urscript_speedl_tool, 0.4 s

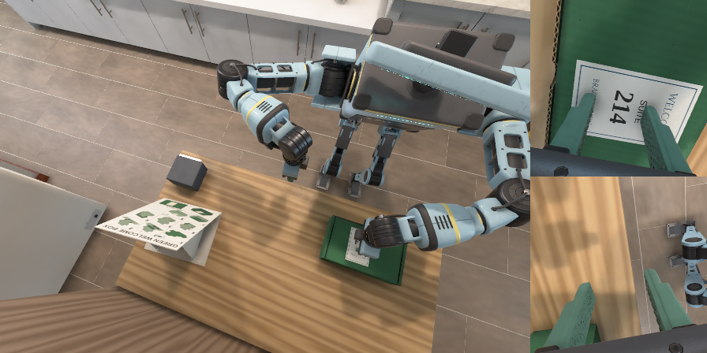R 40 798 313, 0 100 0, 27 0 96, 50. L 265 875 78, -2 100 -3, -32 -3 -95, 46. Base. Camera 1771, -7 94 35, 100 7 0

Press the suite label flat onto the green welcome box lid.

speedl(in_tool([0.000, 0.000, 0.000, 0.00, 0.00, 0.00]), a=5) # right
rq_move(139) # right
speedl(in_tool([0.038, -0.009, -0.109, 0.00, 0.00, 0.00]), a=5) # left
rq_move(148) # left
set_base([0.001, 0.000, 0.001])
